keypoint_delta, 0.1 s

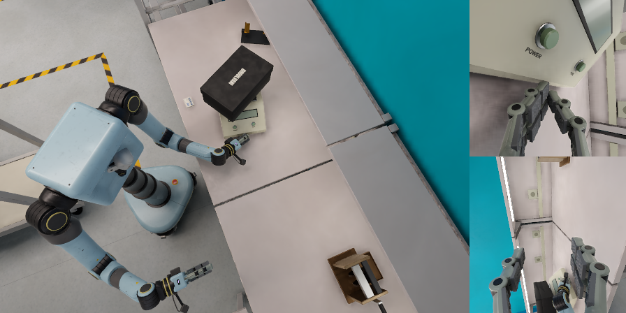R -105 1058 -98, 89 23 39, -21 97 -9, 62. L 55 1265 518, 61 47 64, 53 -84 11, 0. Camera 2103, -1 95 31, 100 1 0

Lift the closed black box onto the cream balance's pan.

R500499501499501500499501500 L496501511495499505495499505
